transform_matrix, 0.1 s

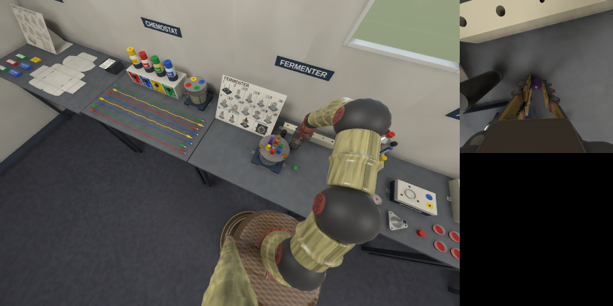R 647 29 810, -1 0 -100, -21 -98 0, 24. Base. Camera 37 217 1722, 40 17 -90, 40 -92 0
matrix: 0.977 -0.212 -0.011 0.647 -0.212 -0.977 0.003 0.029 -0.011 0.000 -1.000 0.810; gripper: 0.024
base: 0.000 0.000 0.000

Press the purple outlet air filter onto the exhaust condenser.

matrix: 0.977 -0.212 -0.010 0.647 -0.212 -0.977 0.004 0.029 -0.010 -0.002 -1.000 0.811; gripper: 0.010
